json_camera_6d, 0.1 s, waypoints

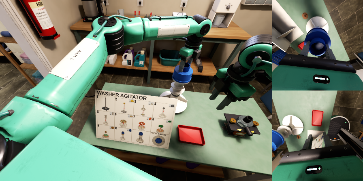R 311 44 448, 0 68 73, 12 72 -68, 38. L 264 -125 633, 2 69 73, 80 -45 40, 52. Base. Camera 701, 0 -68 -73
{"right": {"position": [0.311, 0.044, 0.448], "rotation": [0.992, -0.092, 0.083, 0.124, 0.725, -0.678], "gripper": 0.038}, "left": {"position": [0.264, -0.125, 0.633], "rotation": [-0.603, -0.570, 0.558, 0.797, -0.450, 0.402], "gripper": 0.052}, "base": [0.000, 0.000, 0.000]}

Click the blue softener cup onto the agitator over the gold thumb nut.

{"right": {"position": [0.312, 0.044, 0.449], "rotation": [0.990, -0.104, 0.094, 0.140, 0.722, -0.677], "gripper": 0.038}, "left": {"position": [0.264, -0.122, 0.636], "rotation": [-0.603, -0.570, 0.557, 0.797, -0.453, 0.400], "gripper": 0.042}, "base": [0.000, 0.000, 0.000]}
